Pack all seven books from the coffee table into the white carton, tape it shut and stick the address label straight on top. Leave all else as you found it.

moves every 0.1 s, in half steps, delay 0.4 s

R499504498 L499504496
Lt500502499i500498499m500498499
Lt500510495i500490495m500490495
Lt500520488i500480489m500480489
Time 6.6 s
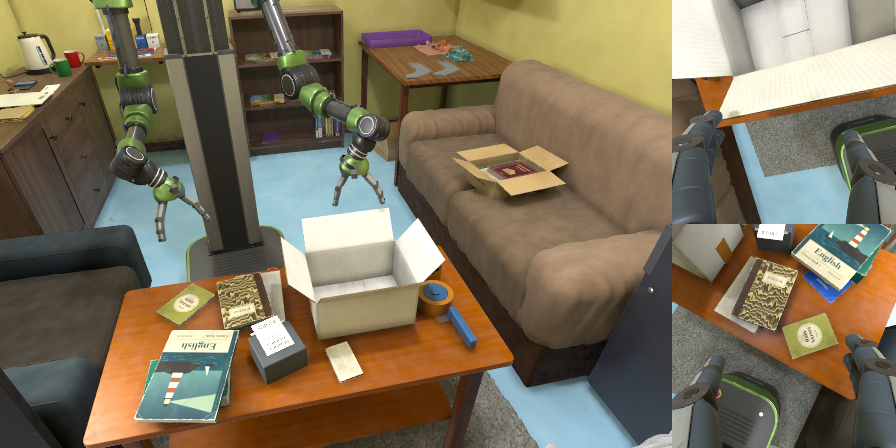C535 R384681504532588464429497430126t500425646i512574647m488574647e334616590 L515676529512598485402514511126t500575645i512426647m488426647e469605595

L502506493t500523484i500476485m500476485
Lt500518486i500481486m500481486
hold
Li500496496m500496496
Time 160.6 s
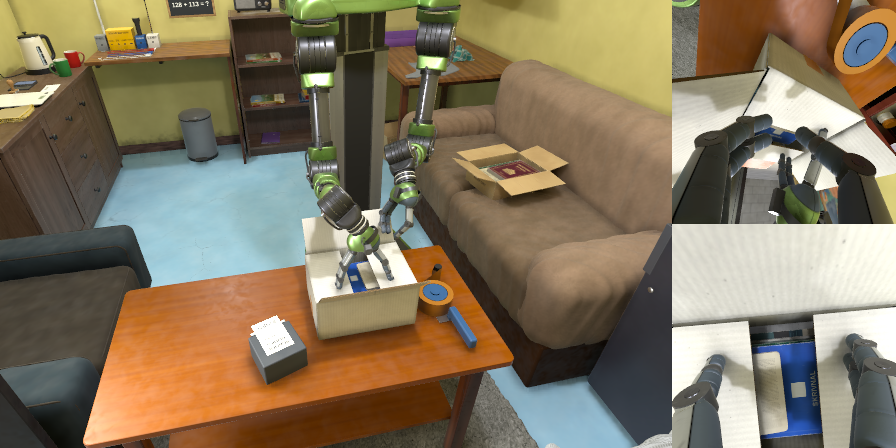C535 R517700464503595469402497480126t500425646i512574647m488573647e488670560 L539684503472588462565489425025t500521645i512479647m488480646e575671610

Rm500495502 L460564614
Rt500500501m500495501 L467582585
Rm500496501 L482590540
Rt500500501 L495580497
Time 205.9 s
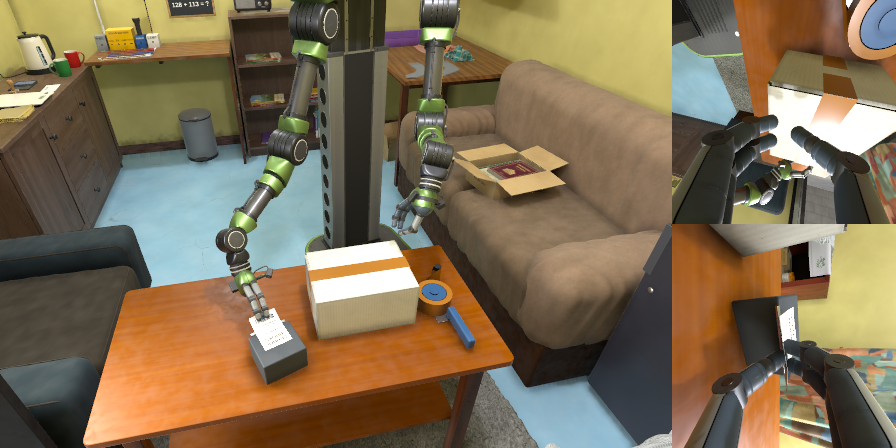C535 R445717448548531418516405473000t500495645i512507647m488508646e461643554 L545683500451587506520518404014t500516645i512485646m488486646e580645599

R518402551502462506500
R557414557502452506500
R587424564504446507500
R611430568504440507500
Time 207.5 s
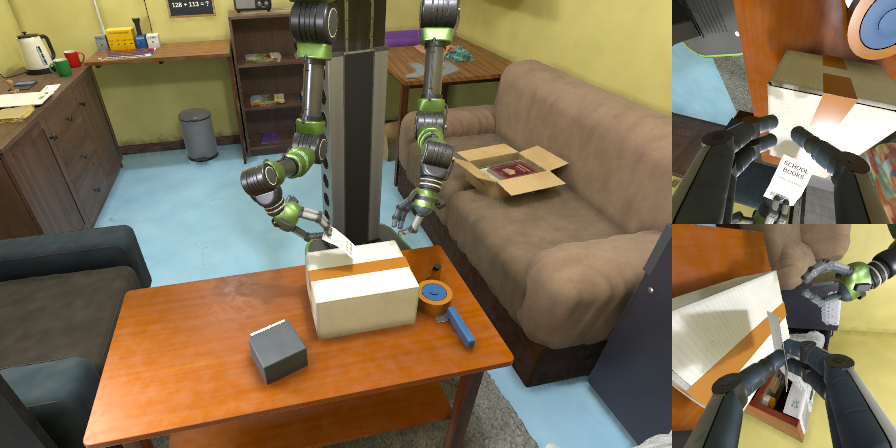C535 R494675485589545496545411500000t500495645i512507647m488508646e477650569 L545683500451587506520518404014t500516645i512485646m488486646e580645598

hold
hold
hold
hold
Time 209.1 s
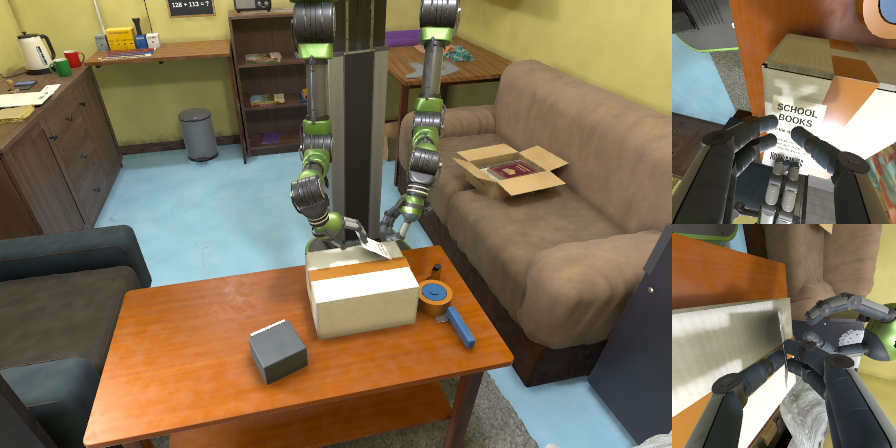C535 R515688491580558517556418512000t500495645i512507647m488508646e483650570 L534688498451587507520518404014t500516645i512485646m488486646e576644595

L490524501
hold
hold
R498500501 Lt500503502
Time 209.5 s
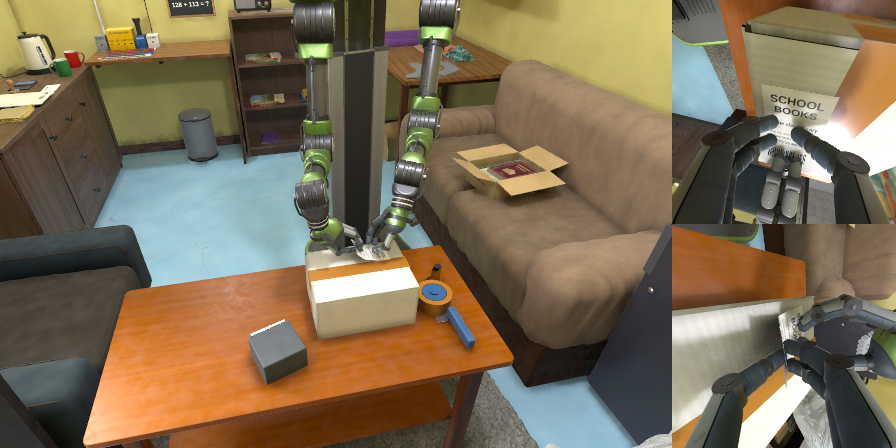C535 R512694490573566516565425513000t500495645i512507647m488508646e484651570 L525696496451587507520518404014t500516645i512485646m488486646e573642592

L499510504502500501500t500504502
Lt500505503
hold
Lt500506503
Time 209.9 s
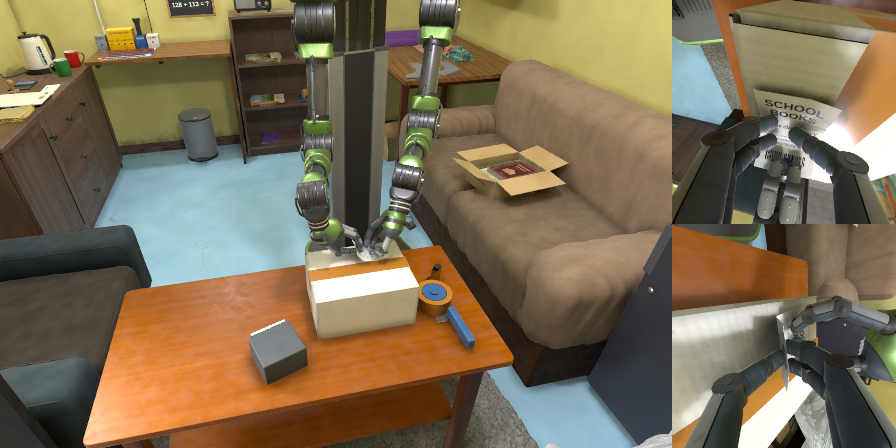C535 R512694490573567515565426513000t500495645i512507647m488508646e484651570 L524697495451587505520517404011t500513644i512485646m488486646e572641592

Rt500504498i500495498m500495498 Lt500507503
Rt500501500i500499500m500499500 Lt500508503
R498500501t500499500i500502500m500502500
Rt500498500i500503500m500503500 Lt500509503
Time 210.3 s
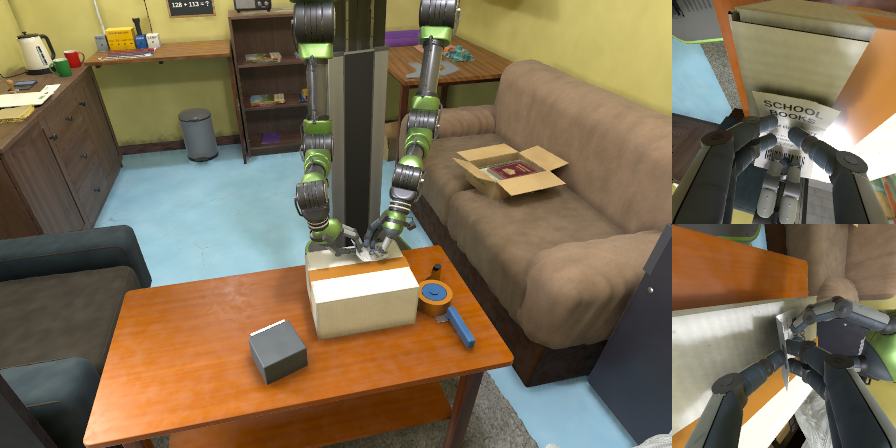C535 R512694490573567515565426513000t500495645i512507647m488508646e484651570 L524697495451587506520518404011t500513644i512485646m488486646e572641592

Rt500497500i500504500m500504500
Rt500492499i500508500m500508500 Lt500510503
Rt500490498i500508499
Rt500491498 Lt500510503
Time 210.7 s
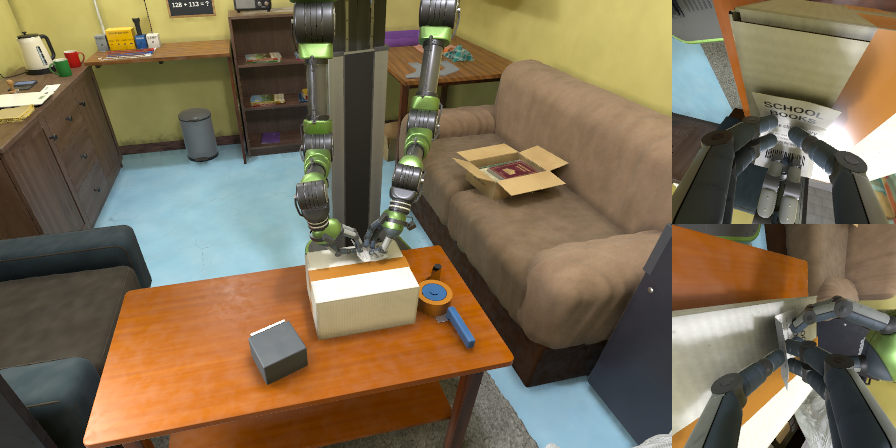C535 R512694490573567515565426513000t500493646i512507647m488508646e484651570 L524697495451587506520518404011t500513645i512485646m488486646e572641592

Ri500503500
Lt500510503
R494500500 Lt500511503
R489500499t500502499 L501510504
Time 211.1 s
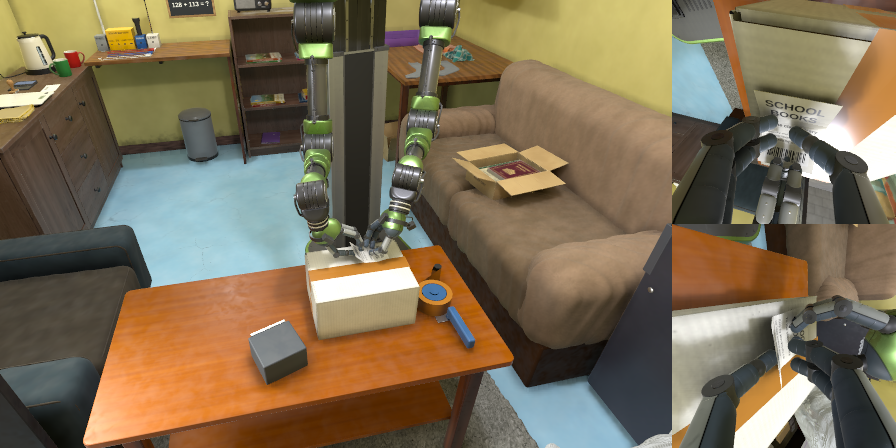C535 R512694490573567515565426513014t500483646i512514647m488515646e484651570 L524697495450587506520518404012t500514645i512485646m488486646e572641592

R481500497t500503500
R476498496t500504500
R472498495t500505499 Lt500511503
R469496494t500505498
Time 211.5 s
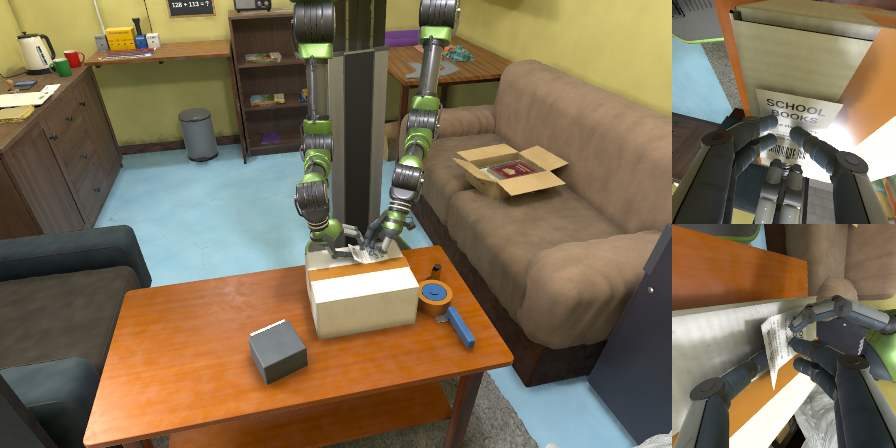C535 R512694490573567516565425513023t500477645i512517647m488517646e484651570 L524697495450587506520518404012t500515645i512485646m488486646e572641592

R467496494t500505498
R465494495t500505498 Lt500510503
R463494493t500505498 Lt500509503
R456492491
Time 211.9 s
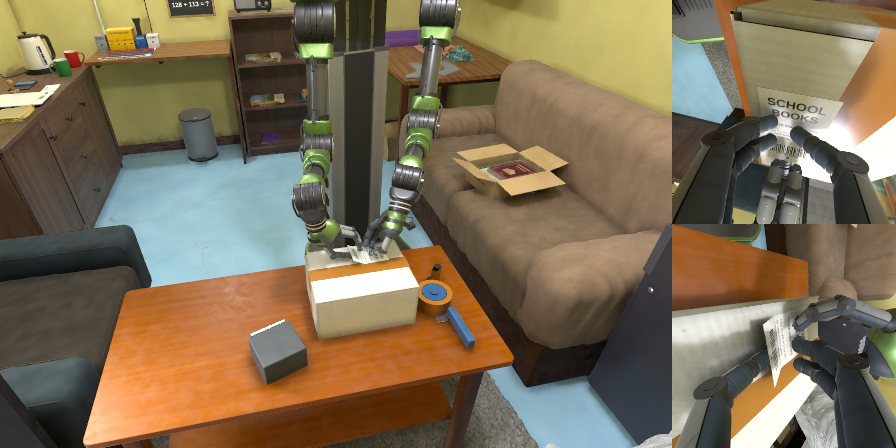C535 R510695490573566516565425513021t500479646i512517647m488517646e483651570 L524697495450586506520518404013t500516645i512485646m488486646e572641592

R442482491t500494498i500508500m500508500
R421472490t500487499i500511500m500511500 Lt500506502
R400454491t500488500i500509500 L503514503t500505501
R385442495t500493501 L496514499t500504501
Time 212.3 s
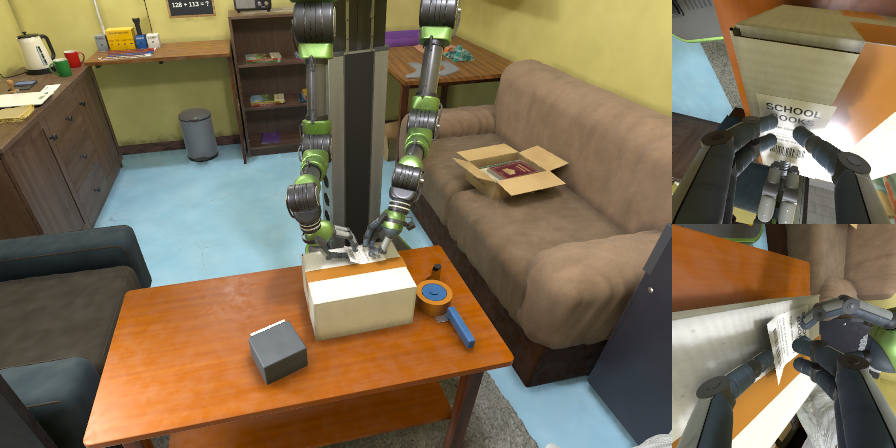C535 R506695489573566516565425513018t500482646i512517647m488517646e482650569 L523697495450586506519518404016t500518646i512485646m488486646e572641592

R373432498495504503500 L484512496t500503501
R368432502487510507500t500499501 L471512493
R374444509485524512500 L458510490t500505502
R384462516490540517500 L454510490t500505502
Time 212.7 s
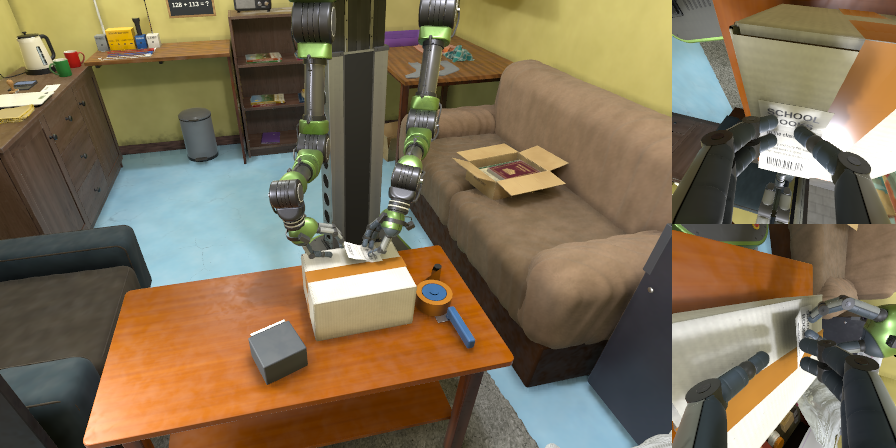C535 R494690487573566515565425513035t500474644i512526647m488526646e479649566 L523697495450586505519517403017t500519647i512485646m488486646e572641592

R397480523494556518500 L451510488
R404492528499568519500 L451510488
R409498530501574518500 L456508489
R411500530503576520500 L464508491t500508502
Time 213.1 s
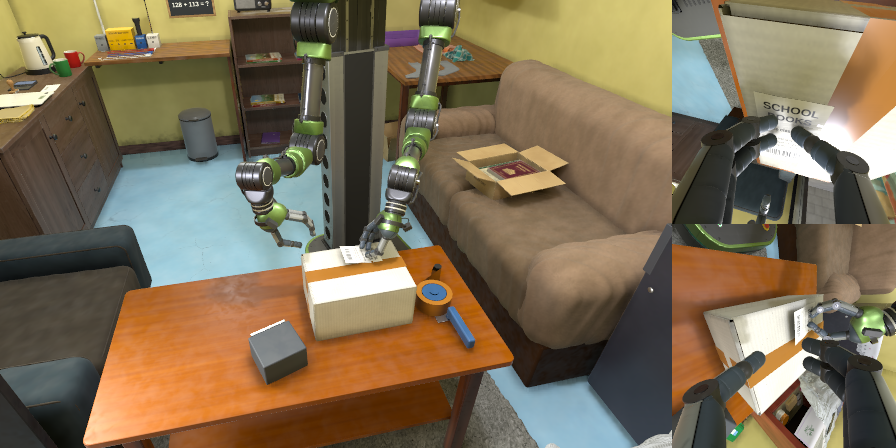C535 R472679487571570507568428513040t500471645i512528647m488528646e474648564 L520697493451587506520518404014t500516646i512485646m488486646e570639589

R422502525503568518500 L476508494
R439502520502554514500 L485508498t500509502
R460502513500534508500 L499508504
R479500508501518504500 L515510509
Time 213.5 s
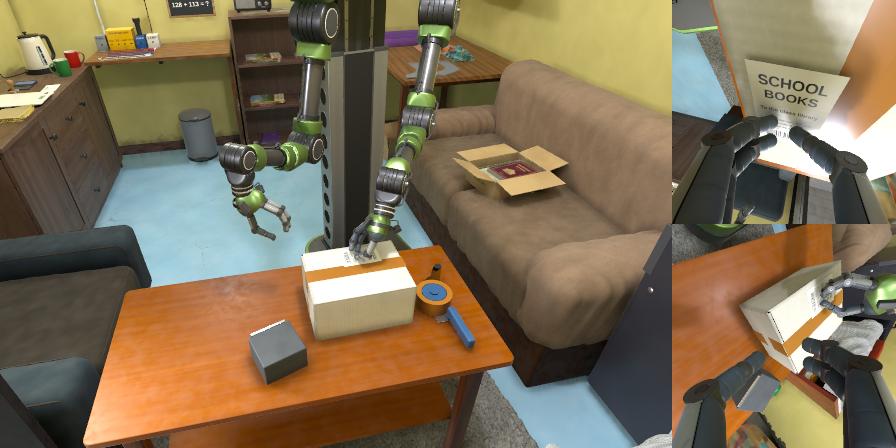C535 R455676491561577481576436488040t500471646i512528647m488528646e473650571 L512698491451587506520518404012t500514645i512485646m488486646e566636585

L532510512t500507502
L548510516t500506502
L558510522
L562510525t500504502
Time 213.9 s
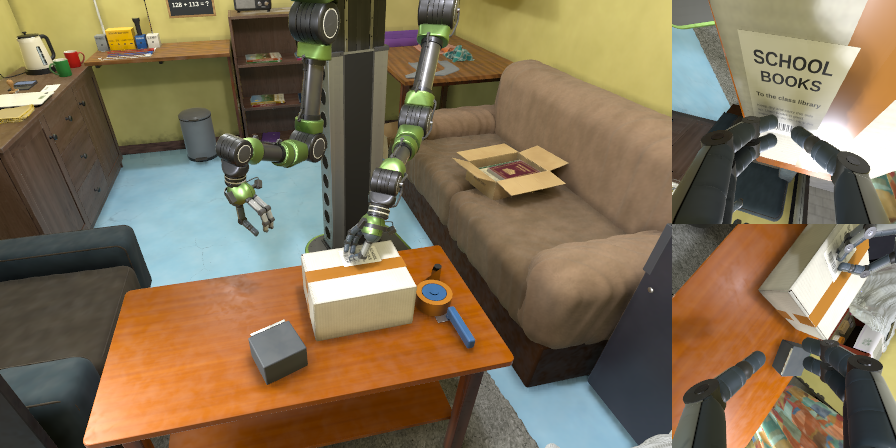C535 R443677494545581464573443462040t500471646i512528647m488528646e474651576 L509697490451587506520518404014t500516645i512485646m488486646e564634583

L562512525t500503502
L562512523
L562512523t500502501
L562512523t500502501
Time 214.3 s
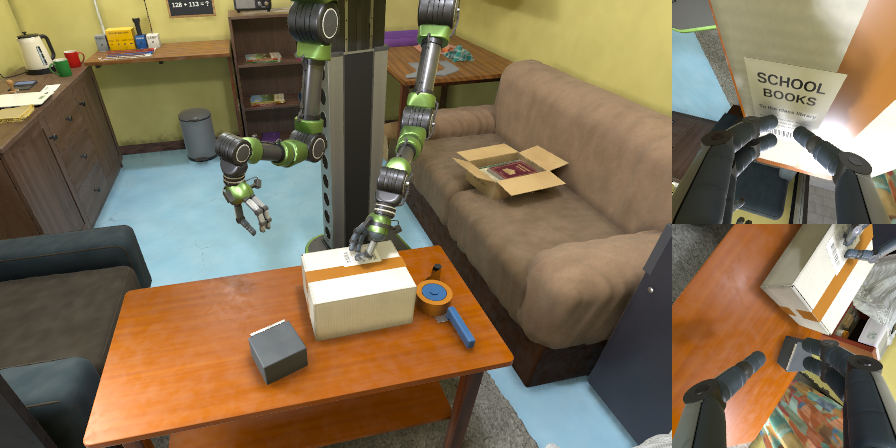C535 R441677494544582463572443459040t500471646i512528647m488528646e474651576 L514697491450586506520518404017t500519646i512485646m488486646e568637586

L558512524t500501500
L551512522
L540512518
Lt500501501
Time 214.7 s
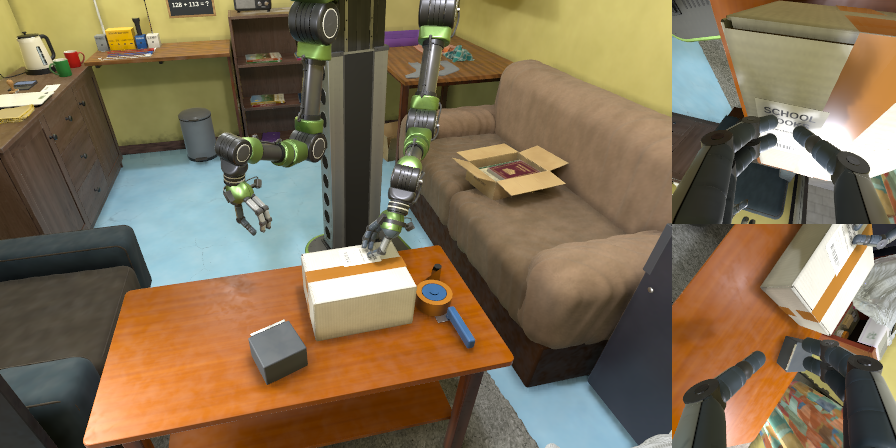C535 R442677494544582463572443459040t500471646i512528647m488528646e474651576 L524697494450586505520517403016t500518647i512485646m488486646e572641591

L517500510t500501501
L515486509
L526464514501496498500t500511500i500492500m500491500
L543440522497488497500t500514499i500487500m500486500
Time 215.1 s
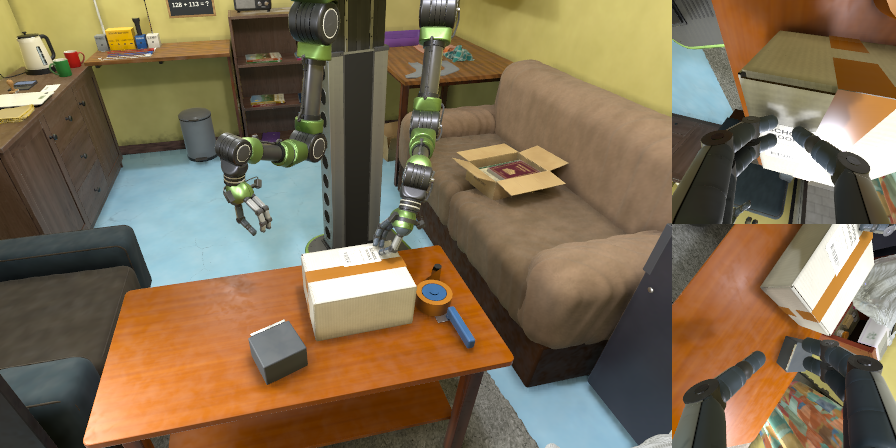C535 R442677494544582463572443459040t500471646i512528647m488528646e474651576 L532697497450586505520517404015t500517646i512485646m488486646e576643595

L568430538492474494500t500510499
L594436558488456493500t500504499
L613446574485442490500
L623452581483434490500t500499500
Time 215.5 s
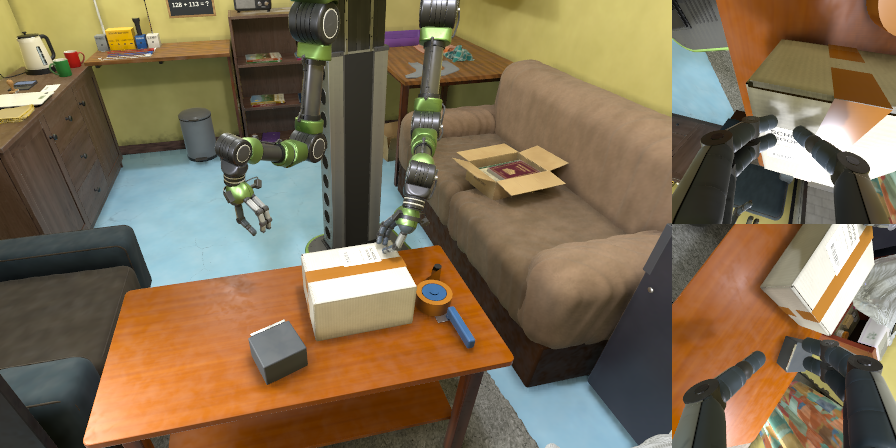C535 R442677494544582463572443459040t500471646i512528647m488528646e474651576 L535695498451587506520518404020t500520647i512483646m488484646e577644596

L622452579482434488500
L618454576483436490500
L600462565485446490500
L575472550490458492500
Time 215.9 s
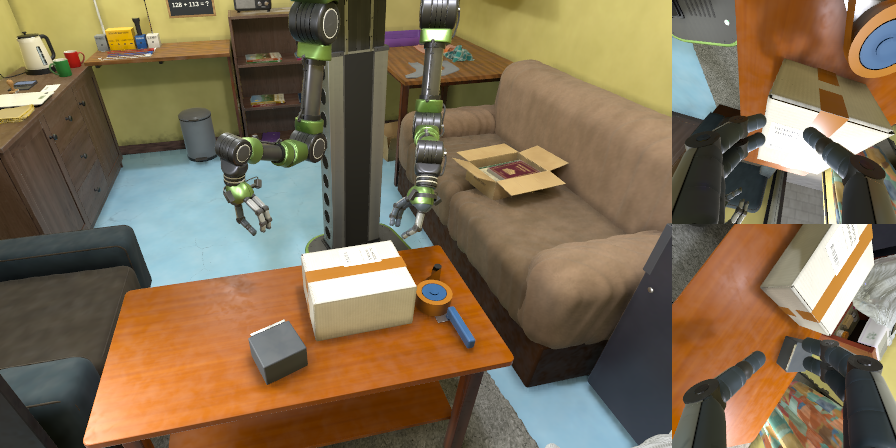C535 R442677494544582463572443459040t500471646i512528647m488528646e474651576 L549684505455589491541511409040t500530645i512472646m488472646e581650611

L548484533494474493500
L525494516497486497500
L510500508
hold
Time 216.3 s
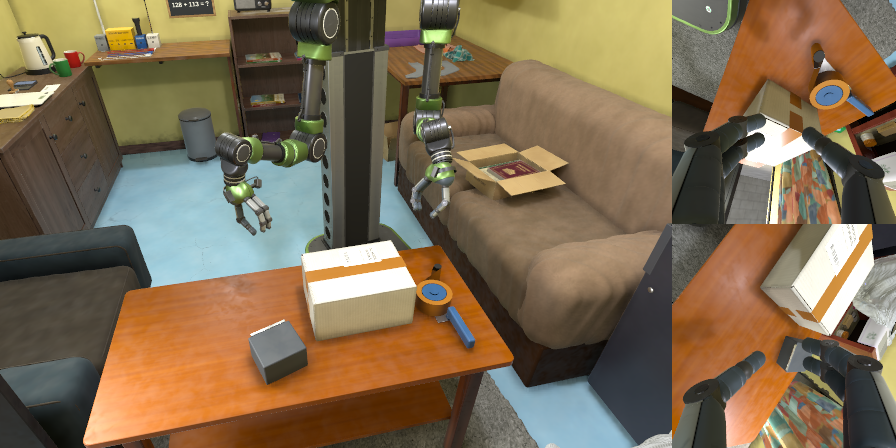C535 R442676494544582463572443459040t500471646i512528647m488528646e474651576 L568676517468589467571500430040t500529646i512472646m488472646e584653630

hold
hold
hold
hold
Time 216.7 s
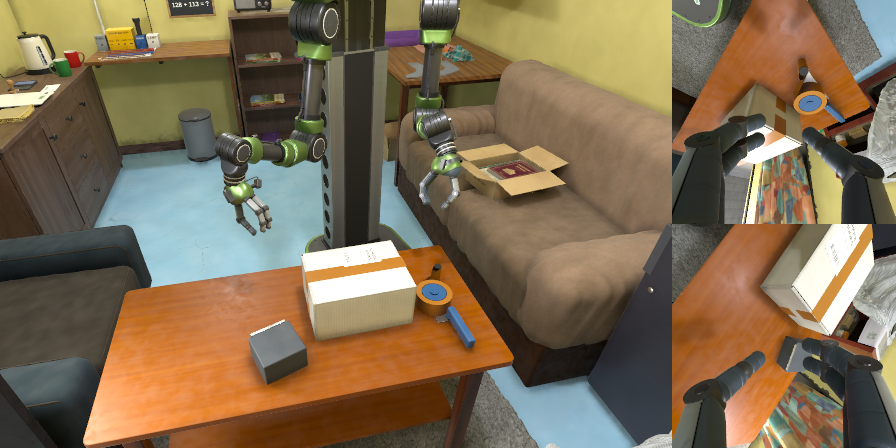C535 R442677494544582463572443459040t500471646i512528647m488528646e474651576 L574674521474588461579496439040t500529646i512472646m488472646e585653635

R501502504
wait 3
L484504494501504502500t500496500i500504500m500504500
L465506484503512503500t500488500i500512500m500511500
L430510469505522505500t500488500m500511500
L399514454510532506500t500497499i500502500m500502500
L371518443510540508500t500488495i500509497m500509497
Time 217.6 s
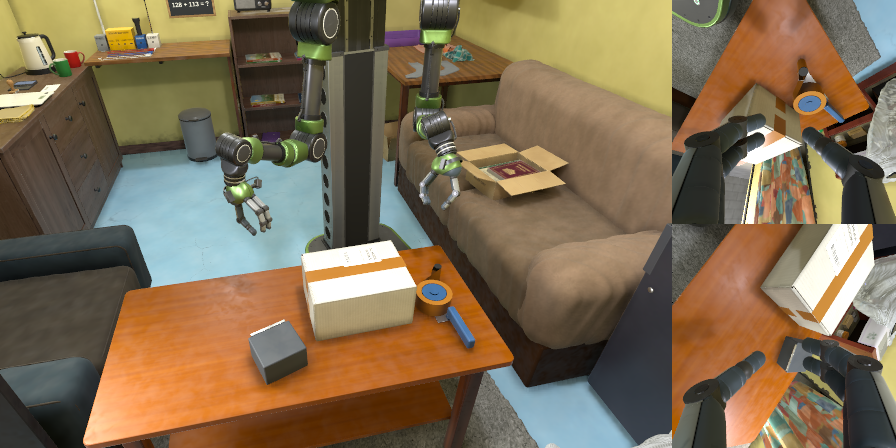C535 R442677494544582463572443459040t500471646i512528647m488528646e474651576 L574674521474588461579496439040t500529646i512472646m488472646e585653635

L359520438512544507500t500498500i500502500m500501500
L355520437513546509500t500489496i500509497m500509497
L353518436513546509500t500482492i500514495m500514495
L353518436511546510500t500501501i500500501m500499501
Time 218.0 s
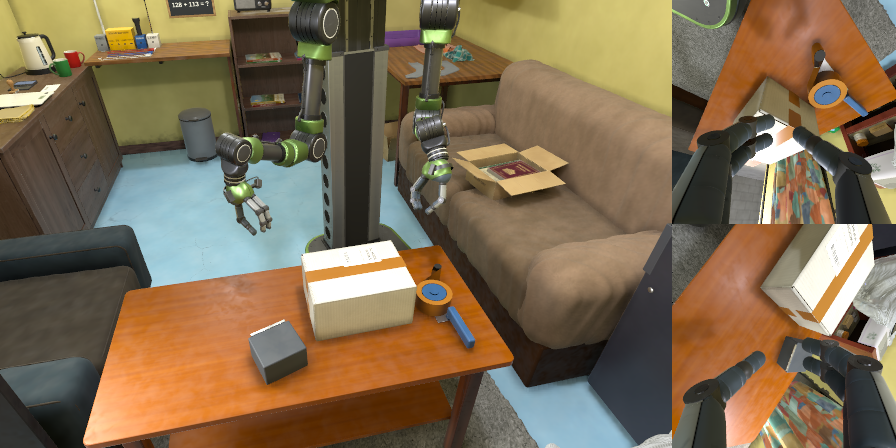C535 R442677494544582463572443459040t500471646i512528647m488528646e474651576 L562676515467589469570501429021t500519645i512481646m488481646e584653629

L353520436511546510500t500499500i500503500m500502500
L360526440511542510500t500513506i500493504m500493504
L370532446510536508500i500494502
L390546459506526507500m500496502
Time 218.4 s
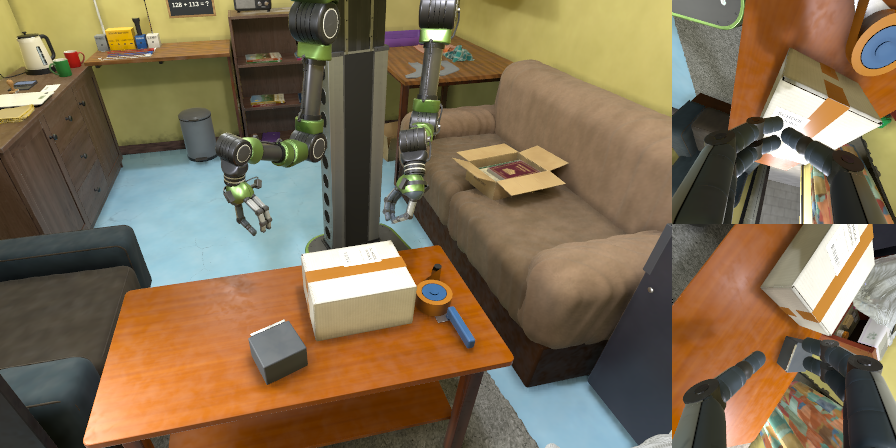C535 R442677494544582463572443459040t500471646i512528647m488528646e474651576 L537679505457589486549509413000t500503639i512493643m488492643e578649611

L410560472503516505500
L436568484i500499500
L454566491
L476554494
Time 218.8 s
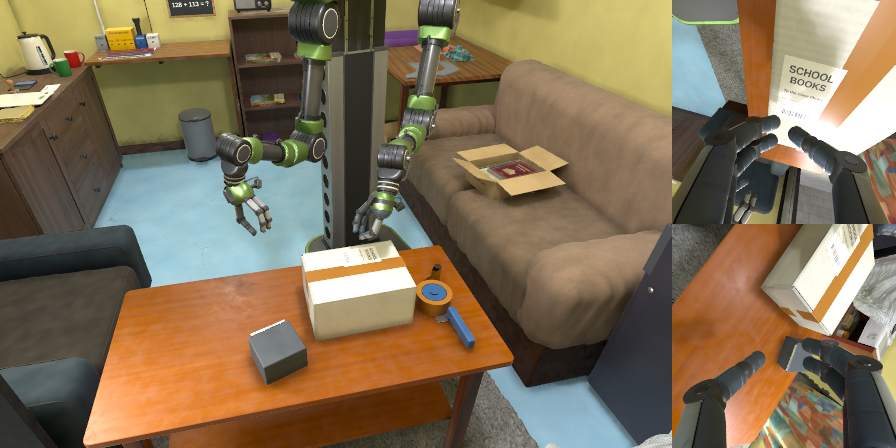C535 R442677494544582463572443459040t500471646i512528647m488528646e474651576 L514684495452588503526517405011t500515645i512486646m488486647e569641592

L489540499
L496524501
L501512502
L510510506
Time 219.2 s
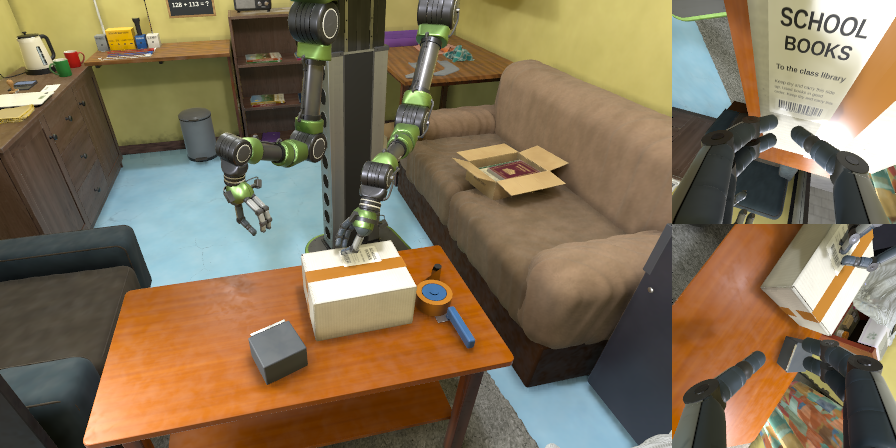C535 R442677494544582463572443459040t500471646i512528647m488528646e474651576 L502694492451587506521519404014t500516646i512485647m488485647e562634584

L519508507
L532508510
L541508514
L545504515t500503501
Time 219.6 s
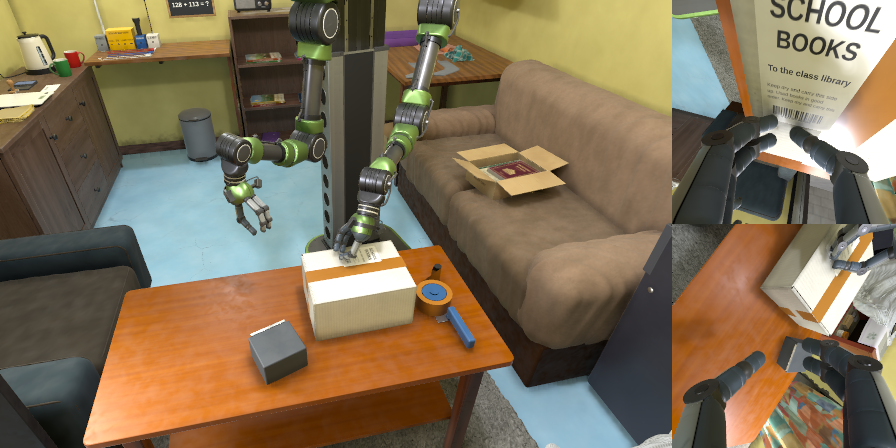C535 R442677494544582463572443459040t500471646i512528647m488528646e474651576 L501698491450587505522518404013t500515645i512485647m488485647e561633583

L547496514
L547472514
L552448515499496498500t500507501i500496500m500496500
L572438529495486497500t500513500i500488500m500487500
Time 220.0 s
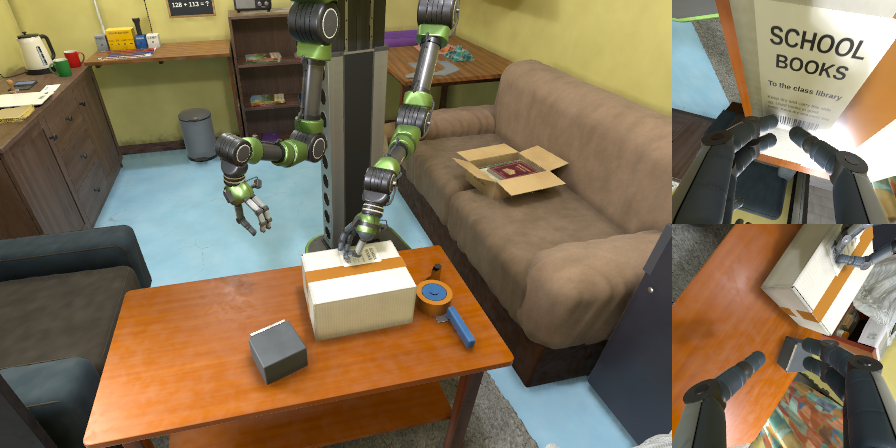C535 R442677494544582463572443459040t500471646i512528647m488528646e474651576 L506698492450586505521518404012t500514645i512485646m488485647e563635584

L593444546492474494500i500488500
L613456561490464492500
L625460566490456492500
L632466568490454492500
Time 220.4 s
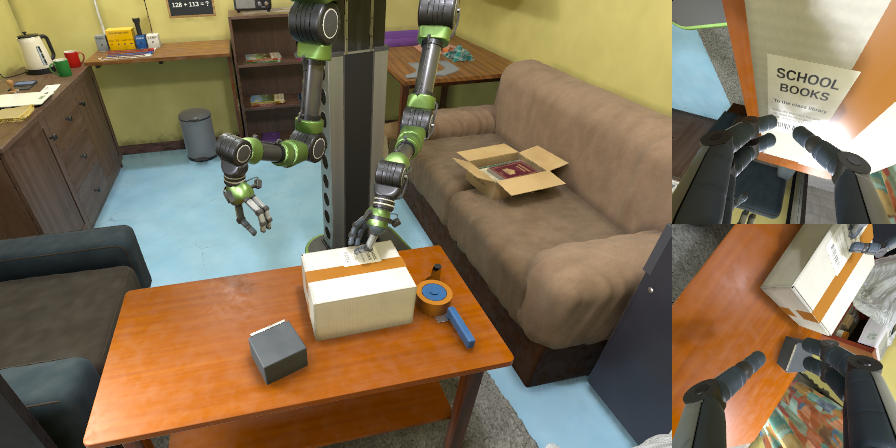C535 R442677494544582463572443459040t500471646i512528647m488528646e474651576 L514692494451587505523518404020t500520646i512483646m488483647e567639589

L634466568488452493500
L632468570487452491500
L632468570487452491500
L628468568489454490500
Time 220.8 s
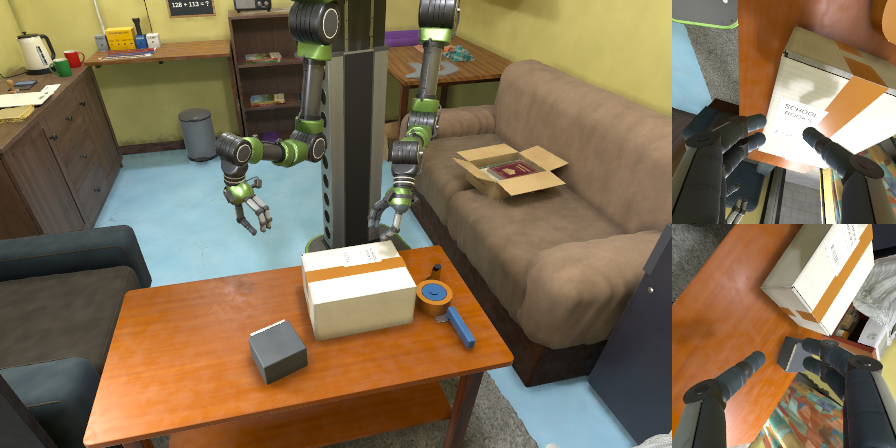C535 R442677494544582463572443460040t500471646i512528647m488528646e474651576 L533684503455589489543511410040t500529646i512473647m488472647e575647604

L618472562489456490500
L594478550492466492500
L567486536495476495500
L538492519497486497500
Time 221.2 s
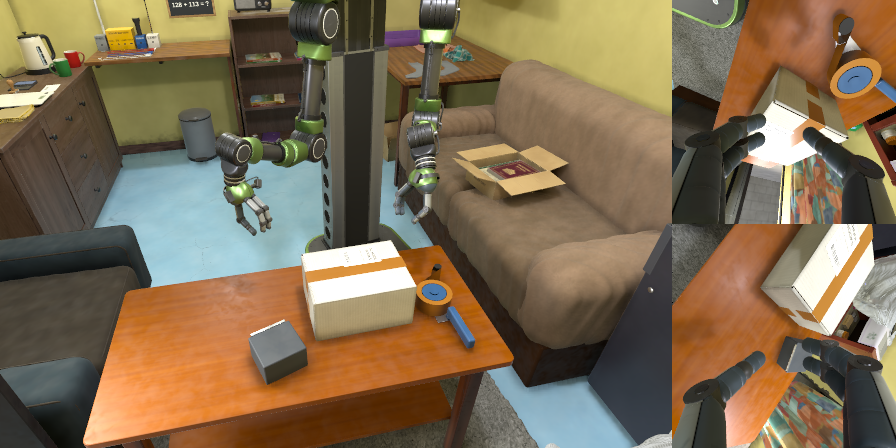C535 R442677494544582463572443459040t500471646i512528647m488528646e474651576 L555678514464589472566503425040t500530646i512472647m488472647e582652622

hold
hold
hold
hold
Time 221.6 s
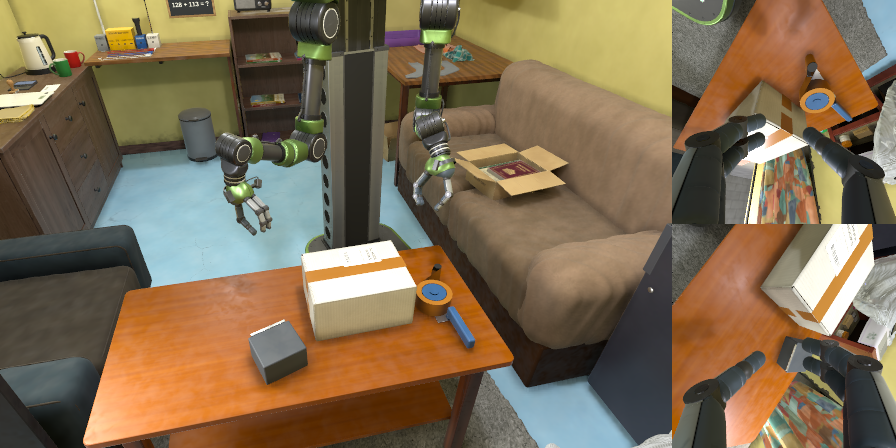C535 R442677494544582463572443459040t500471646i512528647m488528646e474651576 L570675521474588462579497439040t500530646i512472647m488472647e585653634

hold
hold
hold
hold
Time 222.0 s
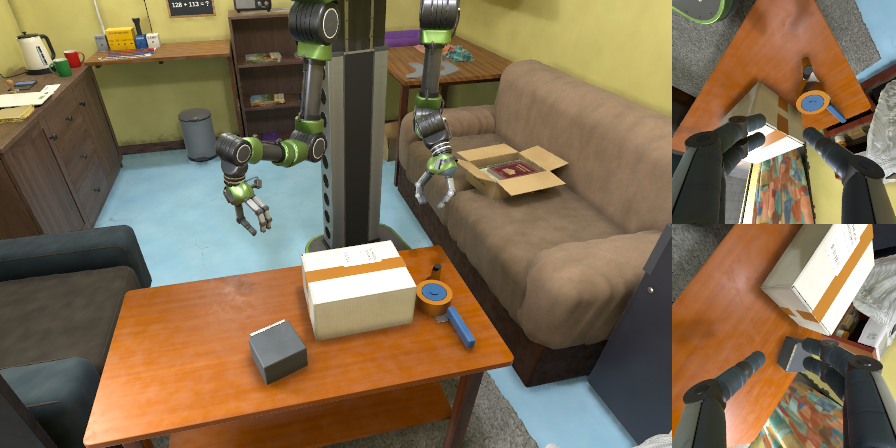C535 R442677494544582463572443459040t500471646i512528647m488528646e474651576 L571674521475589461580496440040t500530646i512472647m488472647e585653635

hold
hold
hold
hold
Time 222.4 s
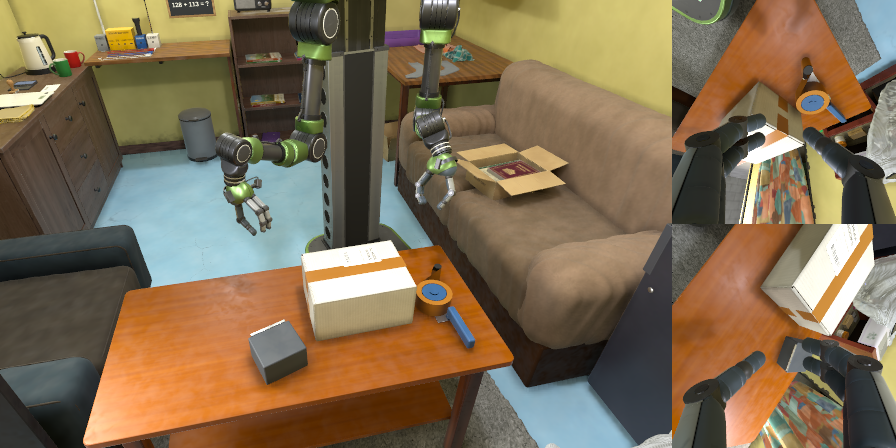C535 R442677494544582463572443459040t500471646i512528647m488528646e474651576 L571674521475589461580496440040t500530646i512472647m488472647e585653635

hold
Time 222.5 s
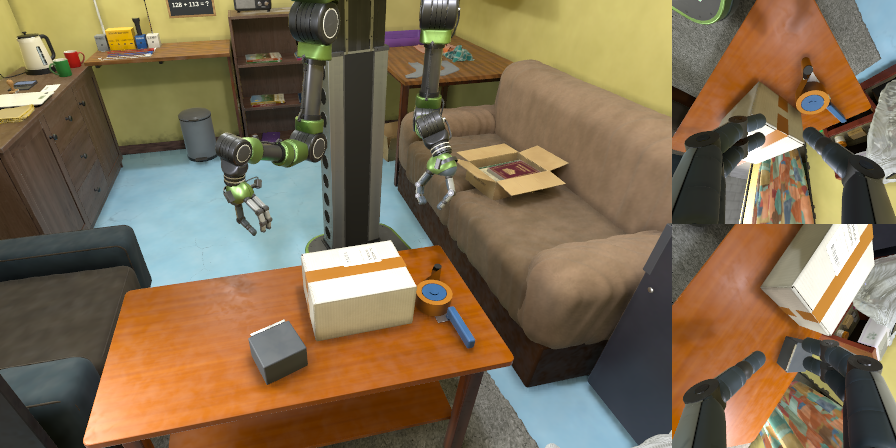C535 R442677494544582463572443459040t500471646i512528647m488528646e474651576 L571674521475589461580496440040t500530646i512472647m488472647e585653635

hold
L501502504
done
